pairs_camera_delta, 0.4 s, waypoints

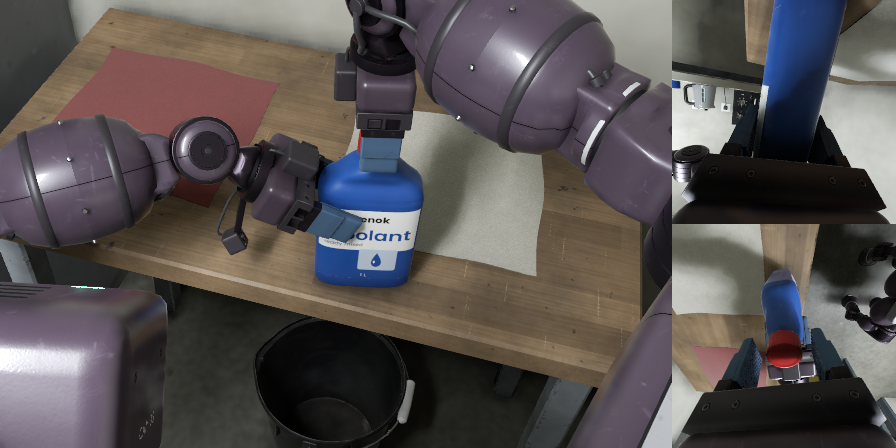R 43 -91 819, -4 67 74, 0 74 -67, 62. L 11 -21 896, 89 34 32, 3 -73 68, 57. Camera 1519, 5 -68 -73

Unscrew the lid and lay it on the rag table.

R: position x=+1 y=+0 z=+0 grip=-34 | L: position x=+0 y=+0 z=+0 rotation rx=+0.1 ry=+0.0 rz=+0.0 grip=-6
